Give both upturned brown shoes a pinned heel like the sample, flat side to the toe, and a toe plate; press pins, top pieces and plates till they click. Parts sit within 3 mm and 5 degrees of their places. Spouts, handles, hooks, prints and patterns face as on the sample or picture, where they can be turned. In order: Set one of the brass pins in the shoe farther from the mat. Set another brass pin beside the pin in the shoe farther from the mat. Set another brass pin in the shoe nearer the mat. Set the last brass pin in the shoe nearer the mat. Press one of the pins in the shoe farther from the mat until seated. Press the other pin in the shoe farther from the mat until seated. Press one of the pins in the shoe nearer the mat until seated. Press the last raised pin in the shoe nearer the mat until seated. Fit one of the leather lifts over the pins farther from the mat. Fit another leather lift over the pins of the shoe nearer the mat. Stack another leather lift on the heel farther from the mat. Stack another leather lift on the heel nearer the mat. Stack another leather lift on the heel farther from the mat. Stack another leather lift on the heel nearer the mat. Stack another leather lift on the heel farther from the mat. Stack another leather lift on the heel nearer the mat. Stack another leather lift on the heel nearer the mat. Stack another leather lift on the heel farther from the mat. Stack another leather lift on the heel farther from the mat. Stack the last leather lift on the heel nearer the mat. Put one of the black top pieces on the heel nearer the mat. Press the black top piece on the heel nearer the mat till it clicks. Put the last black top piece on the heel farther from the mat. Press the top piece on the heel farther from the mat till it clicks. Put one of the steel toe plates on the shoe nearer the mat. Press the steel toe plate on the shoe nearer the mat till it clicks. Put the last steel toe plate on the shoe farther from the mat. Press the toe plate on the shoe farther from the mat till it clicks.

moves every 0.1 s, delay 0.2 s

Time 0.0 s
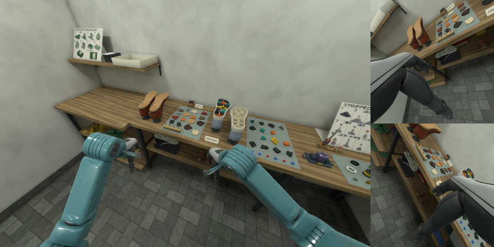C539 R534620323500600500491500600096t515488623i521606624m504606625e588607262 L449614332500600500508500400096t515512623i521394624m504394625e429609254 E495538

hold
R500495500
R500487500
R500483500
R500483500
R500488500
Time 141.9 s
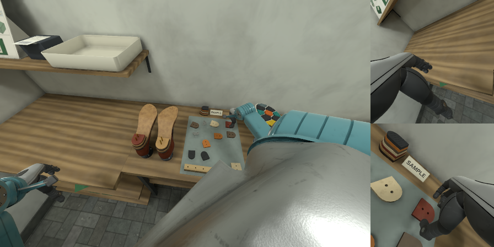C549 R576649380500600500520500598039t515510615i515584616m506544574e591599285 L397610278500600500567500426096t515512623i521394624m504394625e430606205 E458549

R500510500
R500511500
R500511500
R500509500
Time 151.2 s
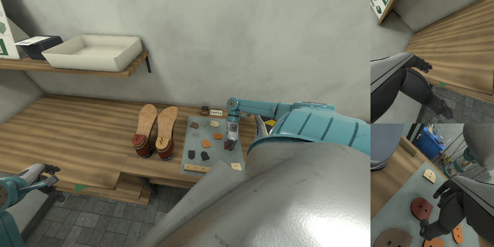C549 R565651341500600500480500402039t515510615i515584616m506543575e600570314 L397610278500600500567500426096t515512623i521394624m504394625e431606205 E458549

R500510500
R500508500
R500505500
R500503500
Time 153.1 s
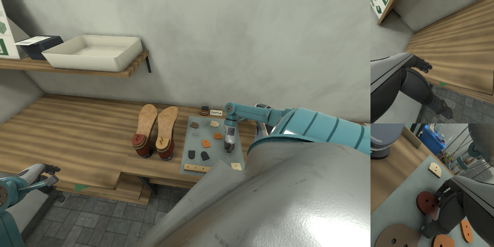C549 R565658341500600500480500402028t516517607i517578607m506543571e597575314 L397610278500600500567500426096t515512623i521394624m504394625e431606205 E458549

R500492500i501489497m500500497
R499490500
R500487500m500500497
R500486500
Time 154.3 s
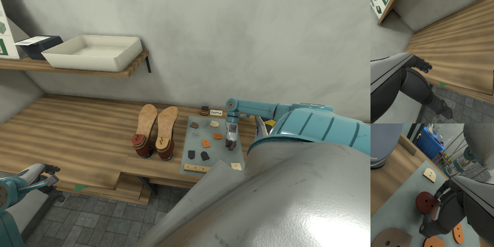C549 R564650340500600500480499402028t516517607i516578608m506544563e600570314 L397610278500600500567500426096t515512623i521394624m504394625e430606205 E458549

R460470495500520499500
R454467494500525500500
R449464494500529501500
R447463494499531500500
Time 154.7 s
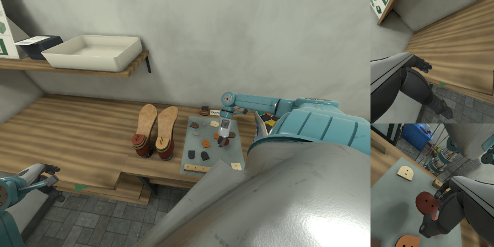C549 R550639339501600500460500409028t516517607i516578608m506544563e601566316 L397610278500600500567500426096t515512623i521394624m504394625e431606205 E458549

R446464494499531500500
R444467494500531501500
R443471493500532501500
R441475493500532501500
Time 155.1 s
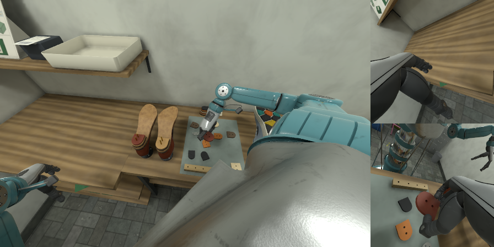C549 R527623336502600499424501435028t516517607i516578608m506544563e601564317 L397610278500600500567500426096t515512623i521394624m504394625e431606205 E458549

R439478493500531501500
R438482493500531501500
R438484493500530502500
R443486494500526502500
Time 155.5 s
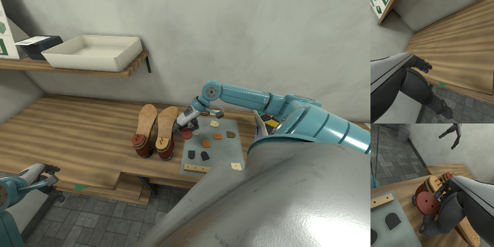C549 R502613333502600499403501476028t516517607i516578608m506544563e594569321 L397610278500600500567500426096t515512623i521394624m504394625e430606205 E458549

R451489495500520501500
R462493496500512501500
R472496497
R485498498
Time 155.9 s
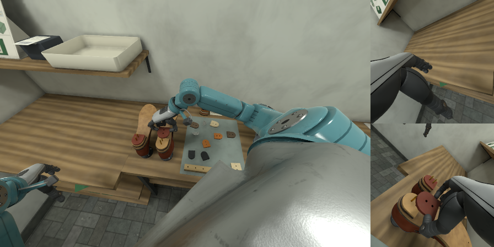C549 R479607330500600498401500510028t516517607i516578608m506544563e573582325 L397610278500600500567500426096t515512623i521394624m504394625e431606205 E458549

R495499499501501500500
hold
hold
R507505495
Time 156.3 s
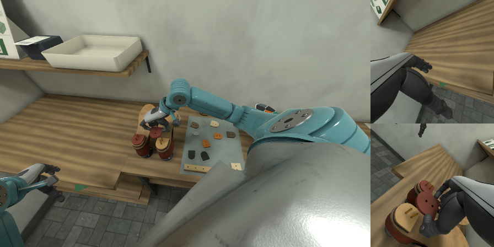C549 R473606329500600499401500513028t516517607i516578608m506544563e564585326 L397610278500600500567500426096t515512623i521394624m504394625e430606205 E458549

R512510491500501500500
R511512491
R507512494500501500500
R503508498500501500500
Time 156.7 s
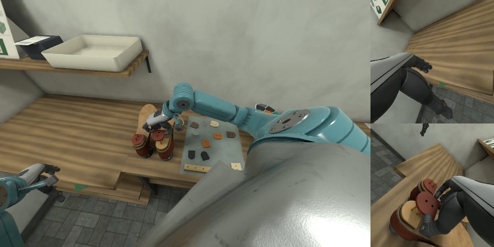C549 R477610327500600499401500514028t516517607i516578608m506544563e569586324 L397610278500600500567500426096t515512623i521394624m504394625e430606205 E458549

hold
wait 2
R500501500499500500500
R500502499
R500503499
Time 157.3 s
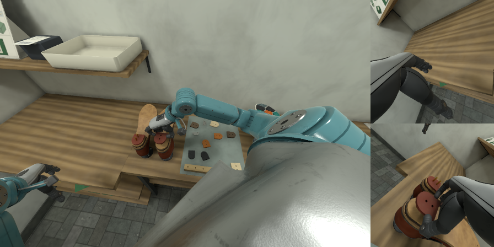C549 R478612326500600499401500515028t516517607i516578608m506544563e570586323 L397610278500600500567500426096t515512623i521394624m504394625e431606205 E458549

R500504500e500504497
R500505500
R500505500
R500505500500499500500
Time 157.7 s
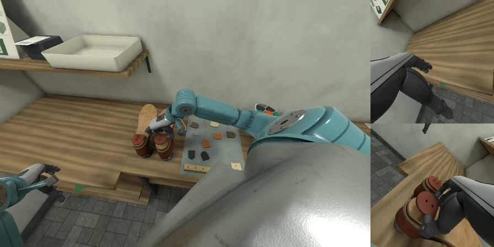C549 R478613326500600498401500515028t516517607i516578608m506544563e570587322 L397610278500600500567500426096t515512623i521394624m504394625e430606205 E458549

R500505500
R501505500t499511497m500501500
R501506500
R500506500500499500500
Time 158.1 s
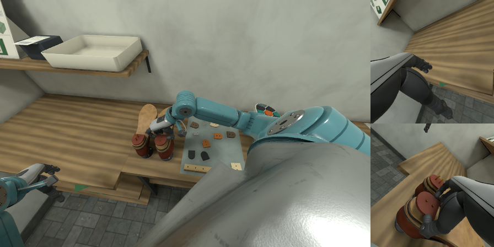C549 R478615326500600498401500514028t516517607i516578608m506544563e571588321 L397610278500600500567500426096t515512623i521394624m504394625e430606205 E458549

R500505500
R500505500
R501505500
R501505500500499500500
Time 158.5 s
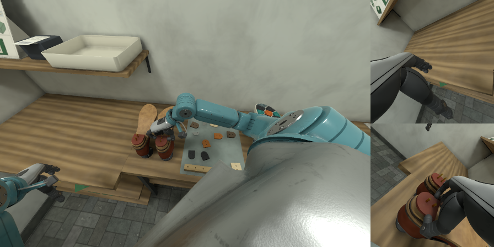C549 R478618326500600498401500513029t515518607i516578608m506545563e571588321 L397610278500600500567500426096t515512623i521394624m504394625e430606205 E458549

R501505500
hold
hold
hold
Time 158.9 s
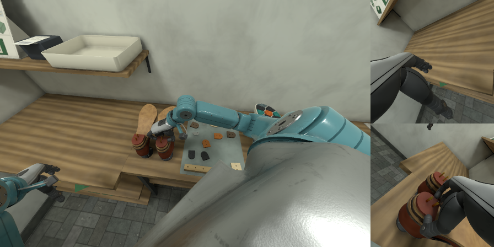C549 R478620326500600498401500513029t515518607i516578608m506545563e572589320 L397610278500600500567500426096t515512623i521394624m504394625e431606205 E458549

Rt501505499i501494499
R500500500t500499500i500499500
Ri500501502
Rt499499500i499502503
Rt499498501i499502504
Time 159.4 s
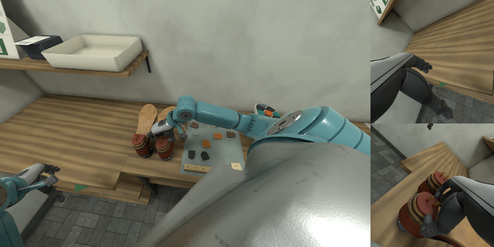C549 R478620326500600498401500513029t515517607i516578608m506545563e572589320 L397610278500600500567500426096t515512623i521394624m504394625e431606205 E458549

Rt499497503i500502505
Rt499491510i500504509m500499504
Rt500493509i500504506m500500506
Rm500500506
